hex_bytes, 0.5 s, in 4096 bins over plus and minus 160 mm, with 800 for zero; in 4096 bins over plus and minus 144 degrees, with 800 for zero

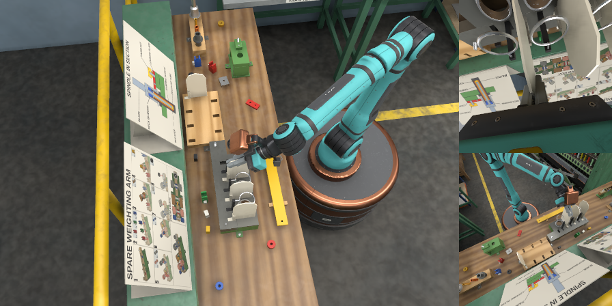R 9 1204 569, -82 56 -11, 13 0 -99, 3. Camera 2227, 0 89 45, 100 0 0

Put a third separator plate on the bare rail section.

88180B856800800800FFF
